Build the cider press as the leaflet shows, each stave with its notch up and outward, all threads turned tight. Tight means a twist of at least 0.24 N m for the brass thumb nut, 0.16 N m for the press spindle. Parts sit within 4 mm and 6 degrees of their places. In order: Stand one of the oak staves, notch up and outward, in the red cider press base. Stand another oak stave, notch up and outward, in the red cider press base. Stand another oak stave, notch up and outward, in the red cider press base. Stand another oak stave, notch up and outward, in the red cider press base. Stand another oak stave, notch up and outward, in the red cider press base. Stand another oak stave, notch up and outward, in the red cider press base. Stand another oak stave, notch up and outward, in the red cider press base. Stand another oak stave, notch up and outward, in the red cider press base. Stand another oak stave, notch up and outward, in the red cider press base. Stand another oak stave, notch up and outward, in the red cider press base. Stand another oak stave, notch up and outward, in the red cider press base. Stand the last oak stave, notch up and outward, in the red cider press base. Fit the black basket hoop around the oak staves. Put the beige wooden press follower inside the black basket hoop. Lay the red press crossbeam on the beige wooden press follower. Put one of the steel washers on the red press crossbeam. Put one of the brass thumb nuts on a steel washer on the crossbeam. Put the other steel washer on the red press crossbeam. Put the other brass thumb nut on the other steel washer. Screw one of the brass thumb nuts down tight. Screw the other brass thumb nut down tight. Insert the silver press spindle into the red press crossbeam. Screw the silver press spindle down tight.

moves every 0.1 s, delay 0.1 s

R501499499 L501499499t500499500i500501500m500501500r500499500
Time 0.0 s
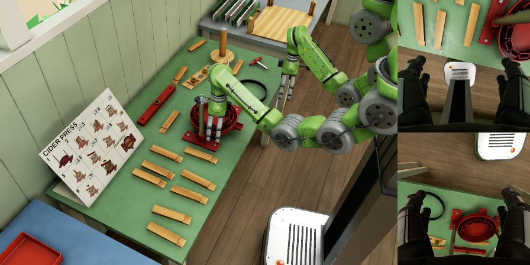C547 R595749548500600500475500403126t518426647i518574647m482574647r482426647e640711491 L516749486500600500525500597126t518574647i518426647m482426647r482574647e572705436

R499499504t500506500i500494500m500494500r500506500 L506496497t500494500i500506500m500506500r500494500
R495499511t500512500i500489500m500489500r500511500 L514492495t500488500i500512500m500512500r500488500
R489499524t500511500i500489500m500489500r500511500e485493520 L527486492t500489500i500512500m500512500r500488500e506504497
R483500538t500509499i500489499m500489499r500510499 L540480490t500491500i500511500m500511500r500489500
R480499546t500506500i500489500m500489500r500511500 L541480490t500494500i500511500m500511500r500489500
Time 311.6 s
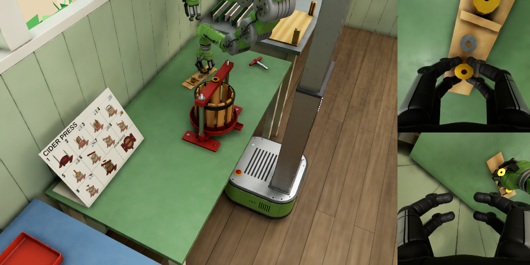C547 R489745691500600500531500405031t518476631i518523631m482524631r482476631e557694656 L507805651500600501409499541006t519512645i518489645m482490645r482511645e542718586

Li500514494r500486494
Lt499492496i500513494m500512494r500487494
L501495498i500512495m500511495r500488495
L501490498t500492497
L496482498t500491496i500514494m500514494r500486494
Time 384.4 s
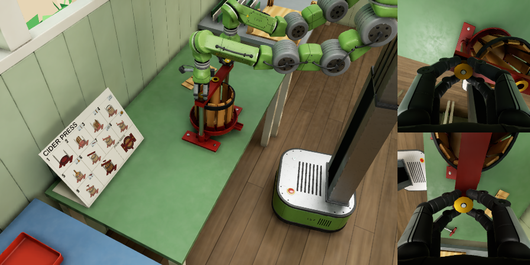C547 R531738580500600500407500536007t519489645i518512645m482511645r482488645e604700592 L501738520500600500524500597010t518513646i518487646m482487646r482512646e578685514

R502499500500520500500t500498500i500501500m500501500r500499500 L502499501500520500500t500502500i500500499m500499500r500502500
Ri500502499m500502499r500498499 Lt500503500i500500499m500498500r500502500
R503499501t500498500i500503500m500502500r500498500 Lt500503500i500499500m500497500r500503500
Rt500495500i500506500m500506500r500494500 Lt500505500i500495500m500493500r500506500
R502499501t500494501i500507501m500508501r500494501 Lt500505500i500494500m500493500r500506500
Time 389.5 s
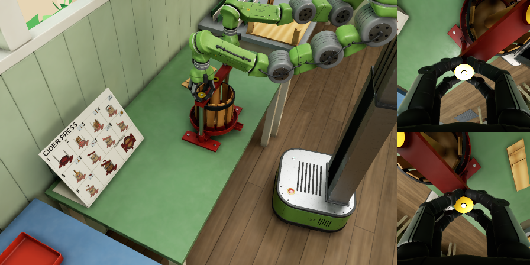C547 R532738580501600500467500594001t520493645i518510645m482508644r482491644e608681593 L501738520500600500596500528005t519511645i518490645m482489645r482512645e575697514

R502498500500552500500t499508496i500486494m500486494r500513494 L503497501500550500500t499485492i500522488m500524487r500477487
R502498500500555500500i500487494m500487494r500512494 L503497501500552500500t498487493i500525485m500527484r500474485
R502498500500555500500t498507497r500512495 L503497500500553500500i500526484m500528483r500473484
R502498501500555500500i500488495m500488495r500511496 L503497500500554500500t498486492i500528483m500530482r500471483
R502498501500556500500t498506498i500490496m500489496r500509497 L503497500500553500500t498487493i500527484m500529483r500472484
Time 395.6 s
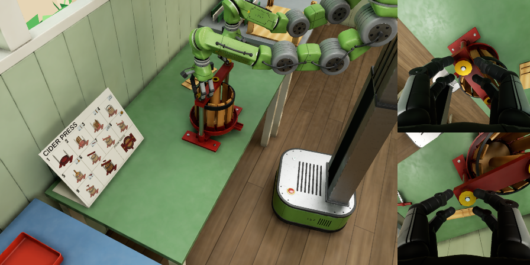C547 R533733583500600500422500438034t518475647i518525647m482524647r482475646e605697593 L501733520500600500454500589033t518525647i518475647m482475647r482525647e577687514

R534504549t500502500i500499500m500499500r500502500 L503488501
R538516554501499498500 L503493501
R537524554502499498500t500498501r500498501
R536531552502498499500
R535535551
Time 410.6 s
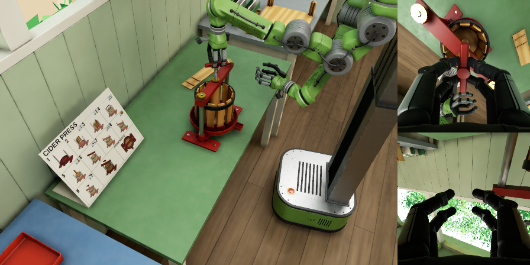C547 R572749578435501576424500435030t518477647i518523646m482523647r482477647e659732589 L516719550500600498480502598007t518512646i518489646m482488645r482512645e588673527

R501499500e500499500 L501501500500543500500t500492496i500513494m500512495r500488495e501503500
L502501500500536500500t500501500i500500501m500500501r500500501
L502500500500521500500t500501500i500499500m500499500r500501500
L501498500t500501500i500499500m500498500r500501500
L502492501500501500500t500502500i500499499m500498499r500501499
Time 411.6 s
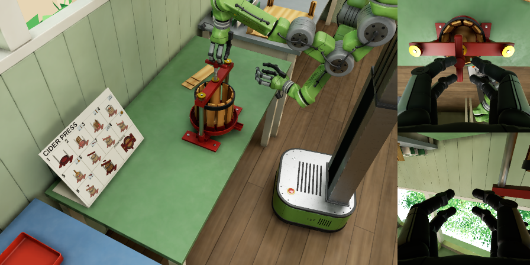C547 R572749578435501576424500435030t518477647i518523646m482523647r482477647e659732589 L521713551499600499548501588028t518522646i518478646m482479646r482521646e592670527

L512497505e506502501
Lt500500501e500502501
L501500500
hold
hold
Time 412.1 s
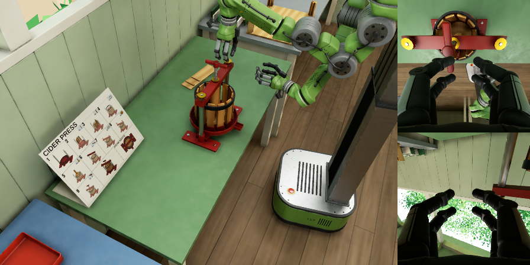C547 R572749578435501576424500435030t518477647i518523646m482523647r482477647e659732589 L526711553500600500548501588031t518524647i518476646m482477647r482523647e596671527

Lt500495502i500504502m500502502r500498502
Lt500472501i500506506m500503506r500496506
Lt500452494i500511508m500508508r500492508
Lt500447485i500513506m500514506r500486506
Lt500463483i500510503m500512503r500488503
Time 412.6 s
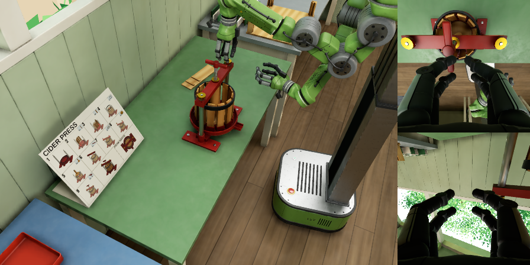C547 R572749578435500576424500435030t518477647i518523646m482523647r482477647e659732589 L526711553500600500548500588002t518499649i518480652m482478652r482522653e596670527

Lt500476485
Lt500484489i500509500m500503500r500497500
Lt498490493i500518496m500503497r500496496
Lt492500497i500523484m500507485r500494485
Lt486515502i500522466m500505467r500498466
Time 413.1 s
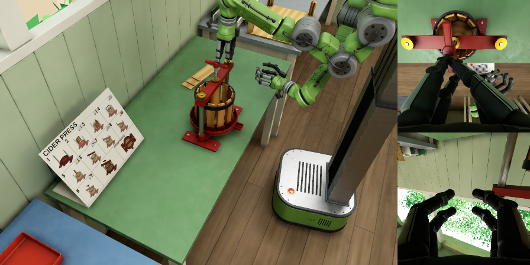C547 R572749578435501576424500435030t518477647i518523646m482523647r482477647e659732589 L526711553500600500548500588000t518479645i518470658m482490655r482509655e596670527

Lt485521501i500517456m500496459r500501459
Li500513463m500495466r500504466
Lt496508499i500500478r500501482
Lt497503500i500496493m500498496r500503497
Li500497497m500498498r500503498
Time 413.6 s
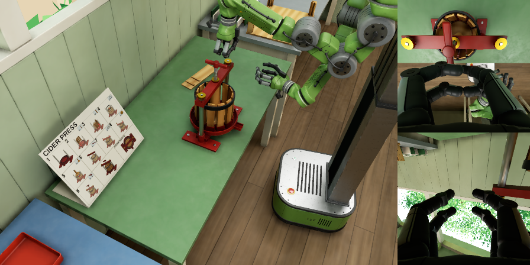C547 R572749578435501576424500435030t518477647i518523646m482523647r482477647e659732589 L526711553500600500548500588000t502500646i518490612m482490610r482508610e596670527

L501500501t499500500
L501503501i500500499m500499498
L501507501
L502512501t500499500
L502515500i500501499
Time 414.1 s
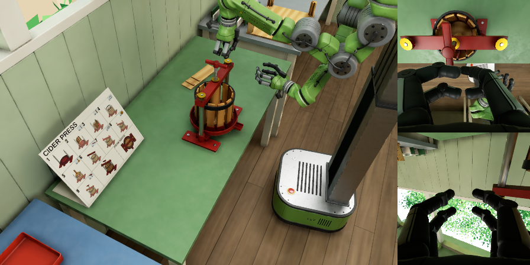C547 R572749578435501576424500435030t518477647i518523646m482523647r482477647e659732589 L526713553500600500548500588000t500500646i518488609m482489608r482511608e596672527

L503513494
L503509486t500500501
L499504478
L493501474
L485500475
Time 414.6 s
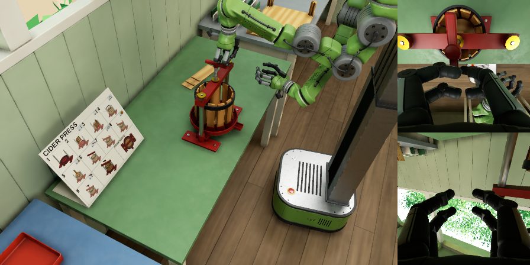C547 R572749578435501576424500435030t518477647i518523646m482523647r482477647e659732589 L526719548500600500548500588000t500501647i518489608m482489608r482511608e597676525

L478500480
L472500490500500500500
L471500501
L473499511t501498499
L478500519
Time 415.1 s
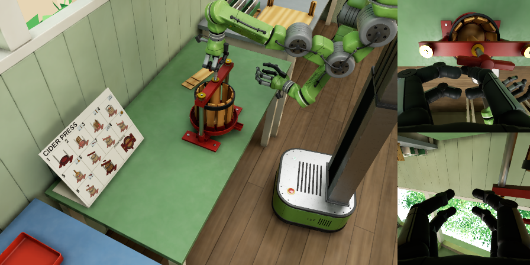C547 R572749578435501576424500435030t518477647i518523646m482523647r482477647e659732589 L513719540501600500548500588000t500500647i518489608m482489608r482511608e586673523

L486500527
L495500531
L505500531t500502501
L515500528
L524500522t500503501
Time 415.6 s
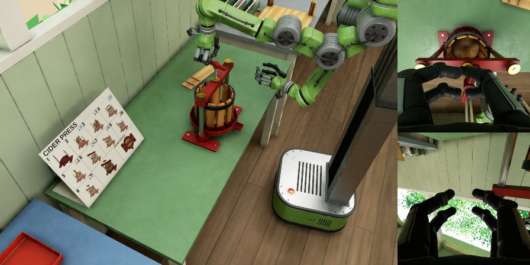C547 R572749578435501576424500435030t518477647i518523646m482523647r482477647e659732589 L507720553500600500548500588000t500498646i518489608m482489608r482511608e579670530

L529500514
L531500503t500503501
L531500494
L527500484
L521500477
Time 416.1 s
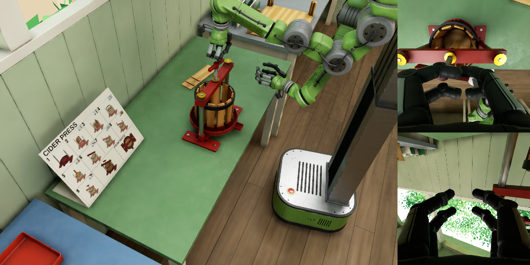C547 R572749578435501576424500435030t518477647i518523646m482523647r482477647e659732589 L521720558499600500548500588000t501501647i518489608m482489608r482511608e591676530

L511501471
L501501469t500499500
L490500472
L482500476t500498499
L475500484t500497499
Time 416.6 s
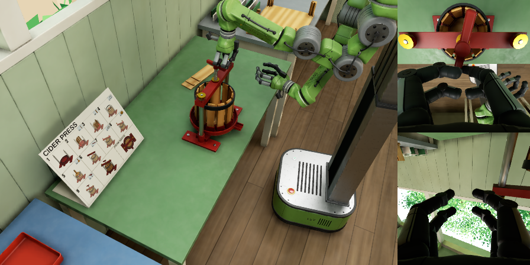C547 R572749578435500576424500435030t518477647i518523646m482523647r482477647e659732589 L524720544500600500548500588000t500503648i518489608m482489608r482511608e596677523

L472500493
L472499504t500497499
L474500513t500497499
L480500522
L488500528
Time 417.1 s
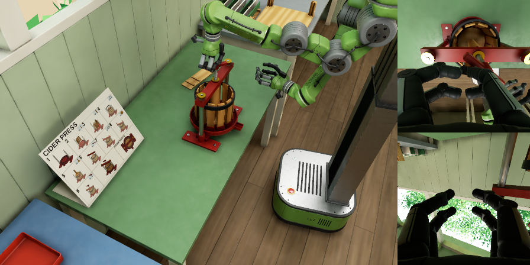C547 R572749578435501576424500435030t518477647i518523646m482523647r482477647e659732589 L510721542501600500548500588000t500499646i518489608m482489608r482511608e583672524

L499500532t500501501
L508500531t500502501
L518500526t500503501
L525500520t500503501
L527500511t500503501
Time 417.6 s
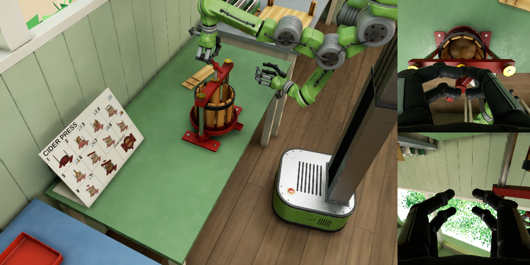C547 R571749578435501576424500435030t518477647i518523646m482523647r482477647e659732589 L509721557500600500548500588000t500498646i518489608m482489608r482511608e581672531

L524500504
L519500499t500502501
L514499498t500502501
L507499498
Lt500501500
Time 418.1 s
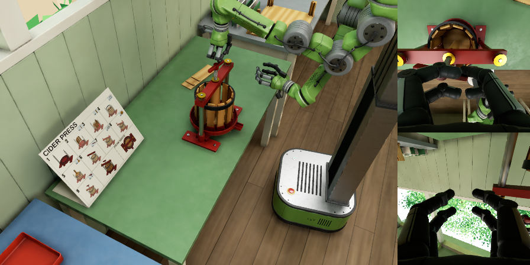C547 R572749578435500576424500435030t518477647i518523646m482523647r482477647e659732589 L520721559499600500548500588000t500501647i518489608m482489608r482511608e590676531

L502500500
Lt500500499
Lt500499499
hold
L507499496t500498500
L512499491t499498500
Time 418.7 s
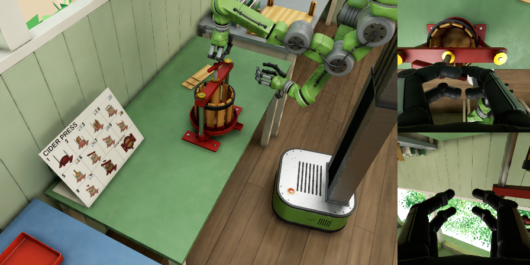C547 R572749578435501576424500435030t518477647i518523646m482523647r482477647e659732589 L521722559500600500548500588000t501501647i518489608m482489608r482511608e591676531

L515499483
L514500475
L507500470
L498500469t500499499
L487501473
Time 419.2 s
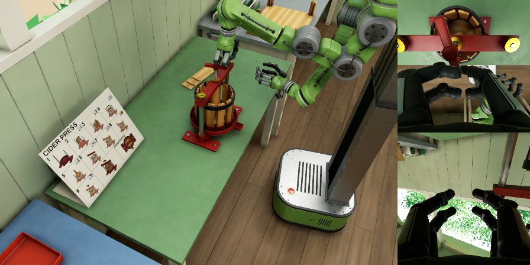C547 R572749578435500576424500435030t518477647i518523646m482523647r482477647e659732589 L526722549499600500548500588000t500500647i518489608m482489608r482511608e597678525

L478501479
L472500489t500498499
L470499498
L473499509
L477500518
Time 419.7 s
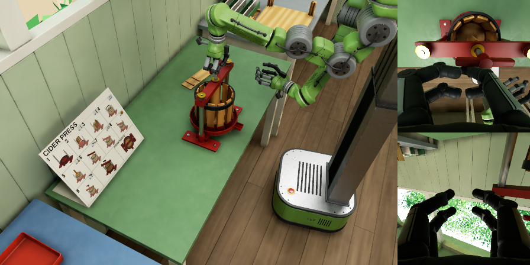C547 R572749578435501576424500435030t518477647i518523646m482523647r482477647e659732589 L514722540501600500548500588000t500499646i518489608m482489608r482511608e587675523

L485500526
L493500530
L503500531t501502501
L513500529
L523500523t501503501
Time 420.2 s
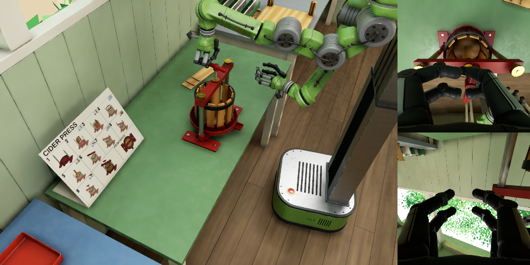C547 R572749578435501576424500435030t518477647i518523646m482523647r482477647e659732589 L507723552501600500548500588000t500497646i518489608m482489608r482511608e579672530

L529500515t500503501
L532500505
L531500495
L527500485t499502501
L521500477
